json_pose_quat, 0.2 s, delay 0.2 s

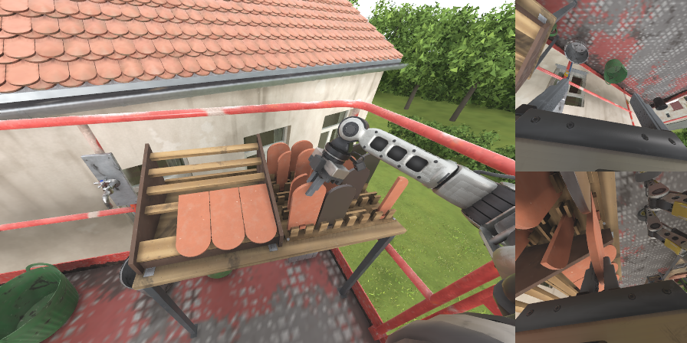R 429 -315 223, 6 39 -92, -99 15 0, 10. L 365 425 402, 29 25 -93, -36 92 14, 110. Base. Head -21 37. Camera 122 -31 591, 74 -28 -61, -35 -94 0
{"right": {"position": [0.429, -0.315, 0.223], "rotation": [0.155, -0.637, 0.744, 0.132], "gripper": 0.010}, "left": {"position": [0.365, 0.425, 0.402], "rotation": [0.166, -0.167, 0.967, 0.099], "gripper": 0.110}, "base": [0.000, 0.000, 0.000], "head": [-0.359, 0.651]}

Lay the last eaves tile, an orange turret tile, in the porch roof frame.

{"right": {"position": [0.428, -0.277, 0.296], "rotation": [0.200, -0.649, 0.730, 0.078], "gripper": 0.000}, "left": {"position": [0.365, 0.425, 0.401]}}
